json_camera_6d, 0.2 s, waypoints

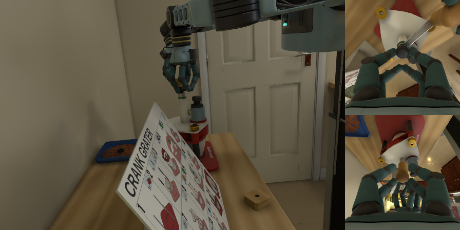R 21 -132 980, 13 95 -28, 99 -12 4, 23, tips 18 -20 131, 19 20 131, -19 20 131, -19 -20 131. L 43 -88 870, 10 96 27, 64 -27 72, 20, tips 18 18 131, 19 -18 131, -19 -6 126, -19 6 126. Base. Camera 414, -10 -96 -27
{"right": {"position": [0.021, -0.132, 0.980], "rotation": [-0.001, 0.281, 0.960, 0.992, -0.120, 0.036], "gripper": 0.023, "thumb": [0.018, -0.020, 0.131], "index": [0.019, 0.020, 0.131], "middle": [-0.019, 0.020, 0.131], "ring": [-0.019, -0.020, 0.131]}, "left": {"position": [0.043, -0.088, 0.870], "rotation": [-0.761, -0.100, 0.641, 0.641, -0.271, 0.718], "gripper": 0.020, "thumb": [0.018, 0.018, 0.131], "index": [0.019, -0.018, 0.131], "middle": [-0.019, -0.006, 0.126], "ring": [-0.019, 0.006, 0.126]}, "base": [0.000, 0.000, 0.000]}

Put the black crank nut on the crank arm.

{"right": {"position": [0.020, -0.132, 0.980], "rotation": [-0.001, 0.281, 0.960, 0.992, -0.120, 0.036], "gripper": 0.023, "thumb": [0.018, -0.020, 0.131], "index": [0.019, 0.020, 0.131], "middle": [-0.019, 0.018, 0.130], "ring": [-0.019, -0.019, 0.131]}, "left": {"position": [0.031, -0.084, 0.864], "rotation": [-0.175, -0.250, 0.952, 0.979, -0.145, 0.142], "gripper": 0.005, "thumb": [0.018, 0.005, 0.126], "index": [0.019, 0.003, 0.122], "middle": [-0.019, -0.001, 0.124], "ring": [-0.019, 0.000, 0.124]}, "base": [0.000, 0.000, 0.000]}
